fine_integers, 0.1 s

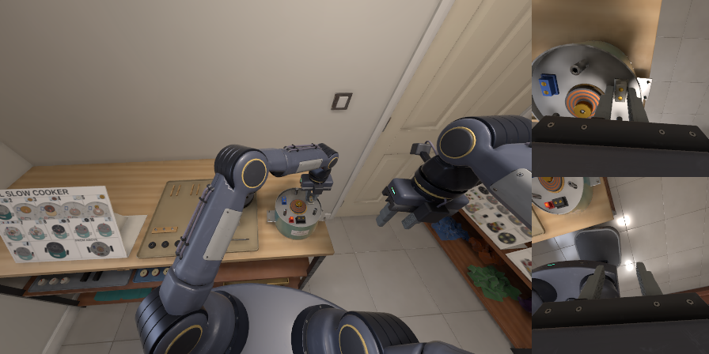R 282 -264 1222, 0 0 -100, 0 -100 0, 48. L 505 -132 992, 0 0 -100, 12 -99 0, 21. Base. Camera 51 7 1592, 67 8 -74, 11 -99 0
28229,-26412,122233,-31396,6,31,4766,50545,-13159,99163,31326,1902,8,2072,0,0,0

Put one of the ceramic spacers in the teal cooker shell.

28206,-26408,122229,-31406,6,28,4766,50317,-12511,101805,31326,1894,-1,2072,2,-14,1
